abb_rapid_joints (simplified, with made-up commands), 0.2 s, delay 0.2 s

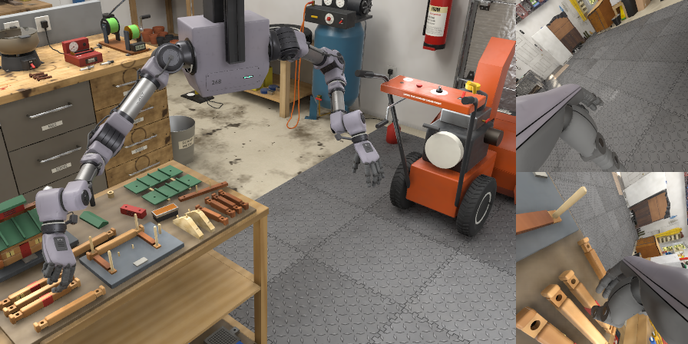R joints 23 48 58 51 -51 -60, 514 -716 802, 8 -48 -88, 92 38 -12, 22, tips 15 29 124, 22 65 125, 5 65 125, -11 40 67, -27 38 60. L joints -48 57 117 8 -30 50, 303 443 739, 0 0 -100, -100 0 0, 96, tips 15 12 123, 26 -105 124, 5 -106 125, -16 -106 122, -40 -102 103. Torso joints 404. Base. Camera 1726 -664 1755, -79 36 -49, 42 91 -1
T_ROB_R: MoveAbsJ [22.8,47.7,57.6,51.1,-50.9,-60.1], v10, fine, tool0;
T_ROB_R: g_MoveTo 21.8;
T_ROB_R: Set_thumb [14.9,28.5,124.4];
T_ROB_R: Set_index [22.1,65.3,125.4];
T_ROB_R: Set_middle [5.0,65.2,125.4];
T_ROB_R: Set_ring [-11.3,40.0,66.6];
T_ROB_R: Set_little [-27.1,37.7,59.9];
T_ROB_L: MoveAbsJ [-48.0,57.1,116.9,8.4,-29.8,49.7], v10, fine, tool0;
T_ROB_L: g_MoveTo 96.0;
T_ROB_L: Set_thumb [15.0,12.0,123.1];
T_ROB_L: Set_index [25.9,-105.4,124.4];
T_ROB_L: Set_middle [5.0,-106.2,125.3];
T_ROB_L: Set_ring [-16.1,-106.3,121.7];
T_ROB_L: Set_little [-39.7,-102.0,103.2];
Set_torso [403.9];
Set_base [0.0,0.0,0.0];

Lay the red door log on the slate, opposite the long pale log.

T_ROB_R: MoveAbsJ [24.2,46.2,53.9,51.5,-49.2,-63.6], v80, fine, tool0;
T_ROB_R: g_MoveTo 21.6;
T_ROB_R: Set_thumb [15.0,28.6,124.8];
T_ROB_R: Set_index [22.3,65.4,124.9];
T_ROB_R: Set_middle [5.0,65.2,124.9];
T_ROB_R: Set_ring [-11.4,40.2,66.1];
T_ROB_R: Set_little [-27.1,37.7,60.2];
T_ROB_L: MoveAbsJ [-48.0,57.1,116.9,8.3,-29.8,49.8], v10, fine, tool0;
Set_base [-0.2,0.1,0.0];
